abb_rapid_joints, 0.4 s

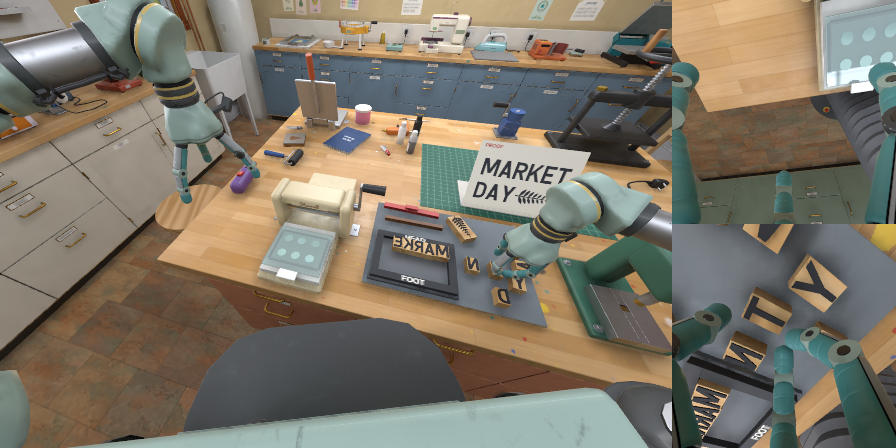R joints 61 85 -69 119 -127 101 24, 349 -449 64, 1 1 -100, -93 36 0, 35, tips 0 -57 146, 9 5 147, -9 5 147. L joints 111 37 -96 88 -114 120 -80, 530 216 264, 0 0 -100, 0 -100 0, 142, tips 0 82 147, 71 -41 147, -71 -41 147. Torso joints 388. Base. Camera 103 -9 561, 66 -6 -75, -9 -100 0
T_ROB_R: MoveAbsJ [61.5,85.0,-69.4,119.0,-127.2,100.9,23.6], vmax, fine, tool0;
T_ROB_R: g_MoveTo 35.0;
T_ROB_R: Set_thumb [0.0,-56.6,146.4];
T_ROB_R: Set_index [8.6,4.7,146.8];
T_ROB_R: Set_middle [-8.9,4.9,146.7];
T_ROB_L: MoveAbsJ [111.0,36.9,-96.4,87.7,-114.2,119.5,-79.8], vmax, fine, tool0;
T_ROB_L: g_MoveTo 142.1;
T_ROB_L: Set_thumb [0.0,82.0,146.6];
T_ROB_L: Set_index [71.1,-41.0,146.5];
T_ROB_L: Set_middle [-71.1,-41.0,146.5];
Set_torso [388.3];
Set_base [0.0,0.0,0.0];

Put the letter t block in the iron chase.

T_ROB_R: MoveAbsJ [61.2,85.7,-69.5,118.7,-126.9,100.2,22.9], vmax, fine, tool0;
T_ROB_R: g_MoveTo 35.3;
T_ROB_R: Set_index [8.5,4.5,146.8];
T_ROB_R: Set_middle [-8.9,5.0,146.5];
T_ROB_L: MoveAbsJ [111.0,36.9,-96.4,87.8,-114.2,119.5,-79.8], vmax, fine, tool0;
Set_base [-0.1,-0.1,0.0];
